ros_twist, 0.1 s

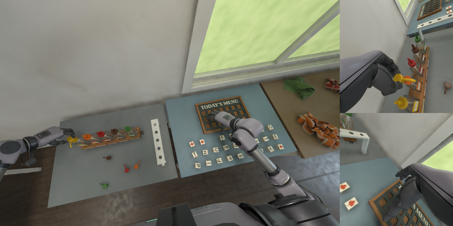R 350 -330 1013, 0 0 -100, 91 42 0, 96, tips 15 -12 123, 26 105 124, 5 106 125, -16 106 122, -40 102 103. L 422 513 1064, 0 1 -100, -69 72 0, 20, tips 12 -28 124, 22 -63 125, 5 -63 125, -12 -42 56, -28 -40 51. Base. Camera 215 -11 1710, 35 -7 -93, -20 -98 0

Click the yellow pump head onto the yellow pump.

right_twist: {linear: {x: 0.000, y: 0.000, z: 0.000}, angular: {x: 0.00, y: 0.00, z: 0.00}}
right_gripper: {position: 0.096}
right_thumb: {thumb_x: 0.000, thumb_y: 0.000, thumb_z: 0.000}
right_index: {index_x: 0.000, index_y: 0.000, index_z: 0.000}
right_middle: {middle_x: 0.000, middle_y: 0.000, middle_z: 0.000}
right_ring: {ring_x: 0.000, ring_y: 0.000, ring_z: 0.000}
right_little: {little_x: 0.000, little_y: 0.000, little_z: 0.000}
left_twist: {linear: {x: 0.072, y: 0.192, z: -0.076}, angular: {x: 0.05, y: -0.04, z: -0.53}}
left_gripper: {position: 0.005}
left_thumb: {thumb_x: 0.000, thumb_y: 0.000, thumb_z: 0.000}
left_index: {index_x: 0.000, index_y: 0.000, index_z: 0.000}
left_middle: {middle_x: 0.000, middle_y: 0.000, middle_z: 0.000}
left_ring: {ring_x: 0.000, ring_y: 0.000, ring_z: 0.000}
left_little: {little_x: 0.000, little_y: 0.000, little_z: 0.000}
cmd_vel: {linear: {x: 0.000, y: 0.000}, angular: {z: 0.00}}
